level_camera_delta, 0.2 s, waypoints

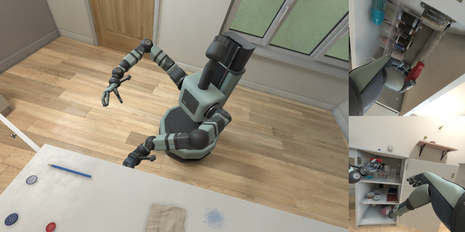R -226 699 607, 37 60 -71, -60 -43 -67, 81, tips 13 -10 103, 18 89 104, 3 90 105, -11 90 102. L -122 649 197, -41 -82 -41, 31 -55 78, 17, tips 11 -24 104, 21 -53 105, 5 -54 105, -8 -32 49. Camera 1333, 13 78 62, 99 -17 0

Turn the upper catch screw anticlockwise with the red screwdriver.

R500500500500500500500 L503500499500500500485t504469486i497516494m499517492r500500500
